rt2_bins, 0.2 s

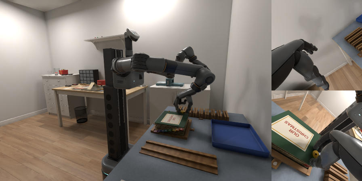R 537 -244 74, -1 1 -100, -100 0 1, 30, tips 17 24 123, 26 70 125, 6 70 125, -13 41 66. L 599 155 233, 0 0 -100, -100 0 0, 96, tips 17 13 122, 29 -106 123, 6 -107 125, -18 -107 121. Base. Camera 655 -1052 348, -46 87 -19, 89 46 -3

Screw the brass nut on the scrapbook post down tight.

0 128 128 128 128 128 128 175 128 128 128 128 128 128 128 128 128 128 128 128 128 128 128 128 128 128 0 128 128 128 128 128 128 128 128 128 128 128 128 128 128 128
